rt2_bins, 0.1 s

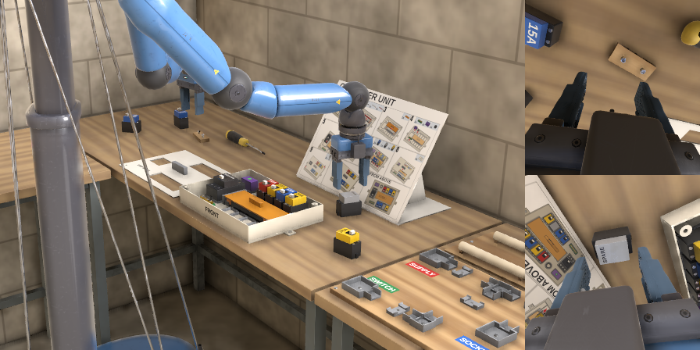R 613 -71 89, 0 0 -100, -97 -25 0, 62. L 227 614 97, 0 0 -100, 60 -80 1, 62. Base. Camera 196 -2025 850, 9 93 -35, 100 -10 0

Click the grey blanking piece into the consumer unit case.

0 128 128 128 128 128 128 87 121 148 128 129 129 116 87 128 128 128
